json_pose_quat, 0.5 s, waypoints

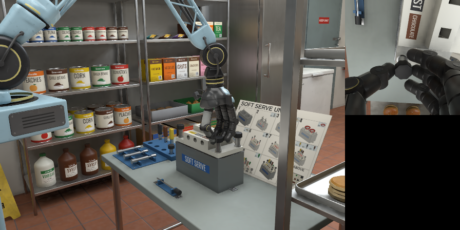R 622 -295 204, 5 -3 -100, 99 -11 5, 25, tips 0 -24 176, 30 15 176, 0 25 179, -30 15 176. Base. Camera -203 -892 527, 69 68 -23, 70 -72 -3
{"arm": {"position": [0.622, -0.295, 0.204], "rotation": [0.029, 0.744, 0.667, 0.007], "gripper": 0.025, "thumb": [0.000, -0.024, 0.176], "index": [0.030, 0.015, 0.176], "middle": [0.000, 0.025, 0.179], "ring": [-0.030, 0.015, 0.176]}, "base": [0.000, 0.000, 0.000]}

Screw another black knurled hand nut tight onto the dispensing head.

{"arm": {"position": [0.626, -0.296, 0.204], "rotation": [0.030, 0.974, 0.224, -0.013], "gripper": 0.010, "thumb": [0.000, -0.009, 0.171], "middle": [0.000, 0.013, 0.175]}}
